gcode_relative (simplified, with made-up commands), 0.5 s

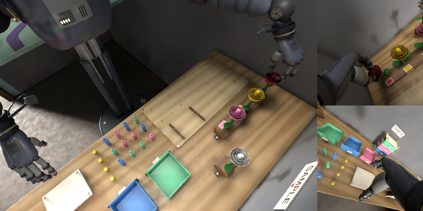R 430 -310 214, 0 0 -100, 100 0 0, 96, tips 15 -12 123, 21 106 124, 4 106 125, -13 107 122, -28 104 102. L 614 547 204, 0 -1 -100, -100 0 0, 20, tips 15 -29 125, 24 -63 125, 6 -64 126, -10 -43 56, -22 -41 51. Base. Camera 772 -32 742, -48 21 -85, 54 84 -10

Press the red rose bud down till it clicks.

T2 G91 G1 X0.1 Y0.0 Z7.8 A0.0 B0.0 C0.0 S21.5
T2 M100 (ring) 0.1 1.9 5.5
T2 M100 (little) 0.4 1.2 4.5
